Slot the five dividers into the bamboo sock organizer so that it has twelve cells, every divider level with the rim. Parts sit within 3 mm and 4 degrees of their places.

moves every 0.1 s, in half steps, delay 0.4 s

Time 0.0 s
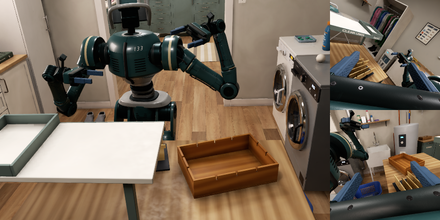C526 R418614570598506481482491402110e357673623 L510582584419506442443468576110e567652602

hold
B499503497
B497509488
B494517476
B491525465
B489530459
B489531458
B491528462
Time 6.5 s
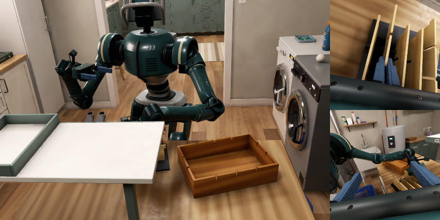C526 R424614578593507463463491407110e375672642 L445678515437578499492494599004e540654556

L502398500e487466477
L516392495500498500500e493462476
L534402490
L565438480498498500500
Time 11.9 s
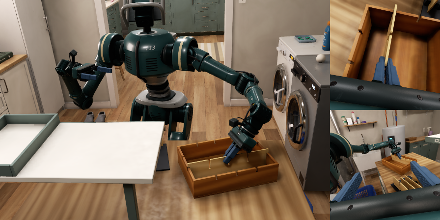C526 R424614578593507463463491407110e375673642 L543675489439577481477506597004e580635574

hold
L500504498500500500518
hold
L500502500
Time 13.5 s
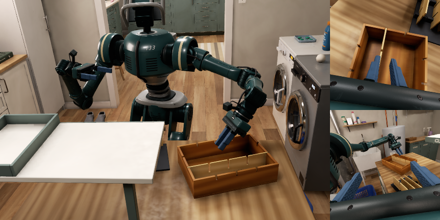C526 R424614578593506463463491407110e375673642 L536660492439577481478506597022e583630575

L399500556502506500500
L397500556502504500500
L399500556502504500500
L399500556502506500500
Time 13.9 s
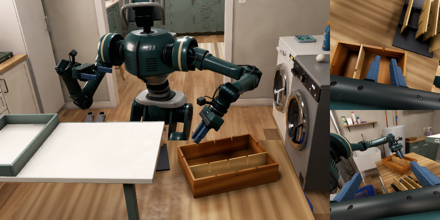C526 R424614578593506463464491407110e375673642 L515659504440578484482505598022e585628577

L401498554
L399498556502504500500
L399500556502504500500
L399500556502506500500
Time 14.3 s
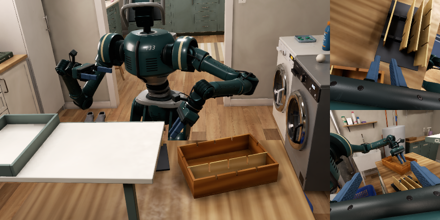C526 R424614578593507463463491407110e375673642 L493659515440579487485504599022e580634573

L401500556502506500500
L401498554502504500500e414538465
L403500553502504500500
L409502549502504498500
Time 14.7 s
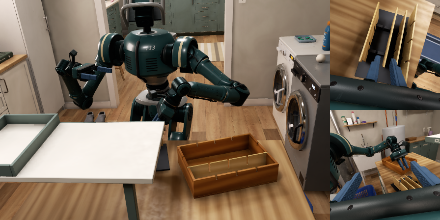C526 R424614578593507463463491407110e375672642 L472659526440580490488503599022e569643565

L434514538502504500500
L459526522
L482522509
L496508502500500500500
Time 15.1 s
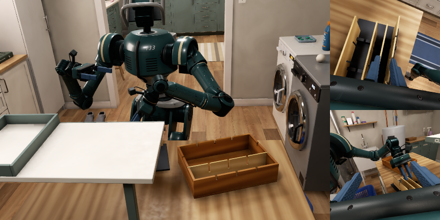C526 R424614578593507463463491407110e375673642 L451659537441580494491502600022e551650558

hold
hold
L500522500
L500544498
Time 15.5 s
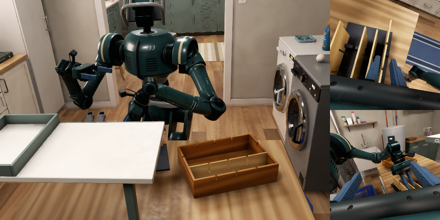C526 R424614578593507463463491407110e375673642 L443663541441580495492501600022e542653556

L500554500
L500548500
L500546500
L502540498
L502524500
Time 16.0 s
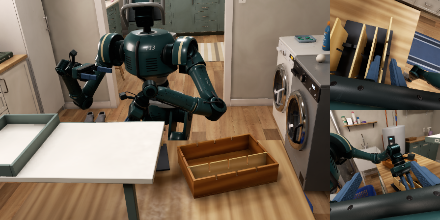C526 R424614578593506463463491407110e375673642 L443668542441580495493501600022e543655558

L500508500
hold
L500500500502500500478
hold
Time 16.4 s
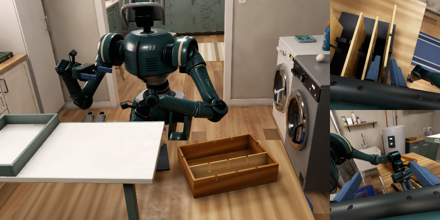C526 R424614578593506463463491407110e375673642 L443677541441580495492501600022e545658561

hold
hold
hold
hold
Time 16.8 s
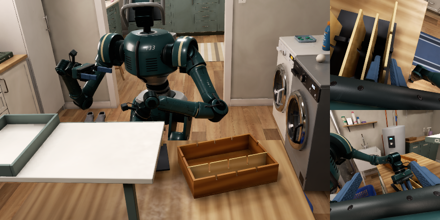C526 R424614578593506463463491407110e375673642 L443678542441580495492500600019e545658561

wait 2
L500472500
L500442500
L500412500498500500500
L502398498
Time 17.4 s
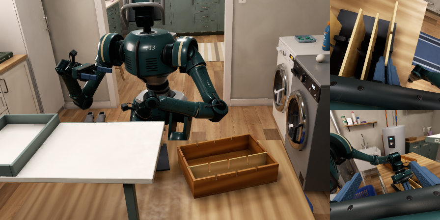C526 R424614578593506463463491407110e375673642 L443678541441580495492500600004e545658561

L516396495
L533404488500498500500
L565440474e540472498
L590474465500496500500
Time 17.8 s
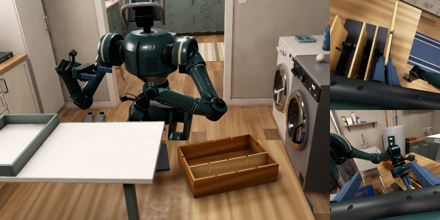C526 R424614578593506463463491407110e375673642 L443665541441580495492501600004e543655558

L606500460502496500500
L608504458502496500500
L606506458500496500500
L606506458500494500500
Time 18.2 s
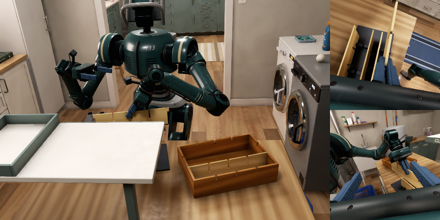C526 R424614578593506463463491407110e375673642 L453649538441580494491501600004e545647553

L606506460500494498500
L606504458500494498500e571456554
L606506458e563452555
L608506458500496500500e555446553
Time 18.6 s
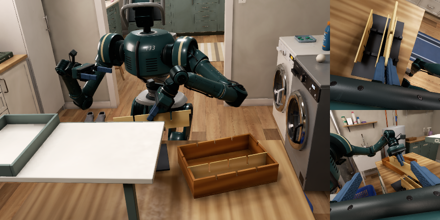C526 R424614578593506463463491407110e374673642 L476649529440580492488500599004e566642562

L608504458500494500500e543452546
L606504458e526486537
L606506458500496498500e509516524
L606506458502494500500
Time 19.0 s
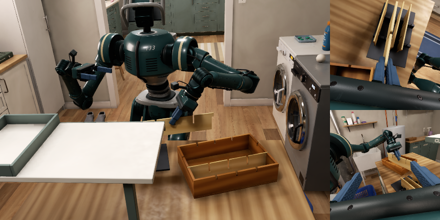C526 R424614578593506463463491407110e374673642 L499650521440580490484500599004e581632574

L606510460502494498500
L598516463500496498500
L569530474500496498500
L535540486
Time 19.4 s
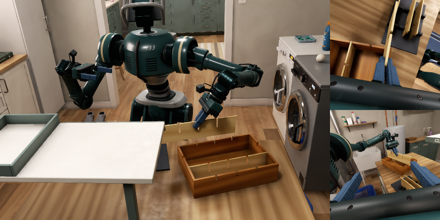C526 R424614578593506463463491407110e375673642 L521651512440579488481501598004e587629582

L512530495
hold
L500502500
hold
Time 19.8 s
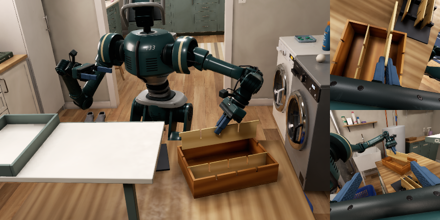C526 R424614578593507463463491407110e375672642 L539655506441579487478500598004e587631584

L500502500
L498508502502500498500
L498516504502500496500
L500522502502500496500
L500524500
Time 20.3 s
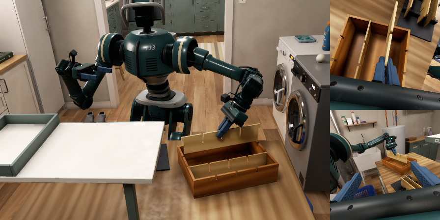C526 R424614578593507463463491407110e375672642 L539658506441580487478500598004e587633584

L500522500
L500520500
L498516500
L498514500
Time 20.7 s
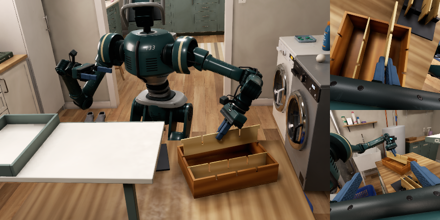C526 R424614578593506463463491407110e375672642 L539661506443581487478499598004e587633584

L498512500
L498514500498500502500
L500514500498500504500
L502514500498500506500
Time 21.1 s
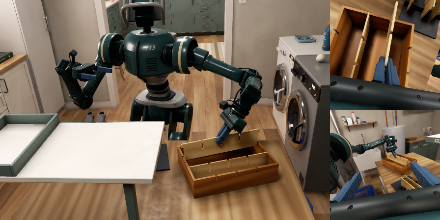C526 R424614578593507463463491407110e375672642 L539665506443581488478499597004e587635585

hold
hold
hold
hold
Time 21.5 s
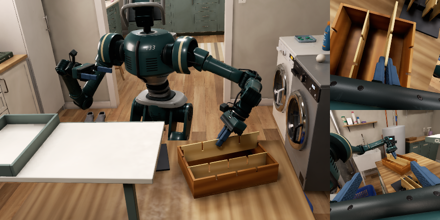C526 R424614578593507463464491407110e375672642 L539668506442580487478500598004e586637586

L500506500
L502514498
L500522498502500500500
L500522500
L500522500
